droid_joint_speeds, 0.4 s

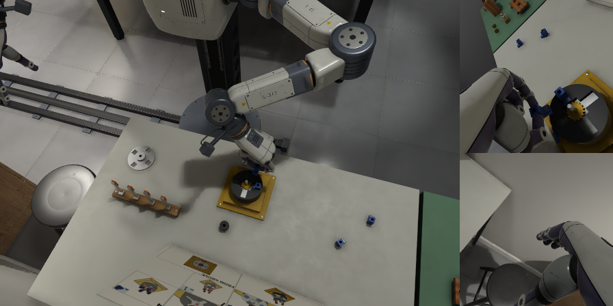R joints 96 58 -68 112 -107 91 -129, 541 -254 290, 0 0 -100, 100 0 0, 96, tips 15 -12 123, 21 106 124, 4 106 125, -13 107 122, -28 104 102. L joints 91 58 -101 114 60 -109 137, 494 356 82, 2 3 -100, -14 -99 -3, 3, tips 18 -33 106, 18 -58 108, 6 -45 63, -10 -43 56, -22 -41 51. Torso joints 628. Camera 850 448 834, -44 -21 -87, -32 94 -7

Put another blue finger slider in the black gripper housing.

[0.04, -0.01, -0.02, -0.02, 0.02, 0.00, -0.01, 0.00, 0.000, 0.000, 0.000, 0.000, 0.000, 0.000, 0.000, 0.000, 0.000, 0.000, 0.000, 0.000, 0.000, 0.000, 0.000, 0.06, -0.22, -0.15, -0.19, 0.19, -0.01, 0.32, 1.00, 0.000, 0.000, 0.000, 0.000, 0.000, 0.000, 0.000, 0.000, 0.000, 0.000, 0.000, 0.000, 0.000, 0.000, 0.000, -0.012]
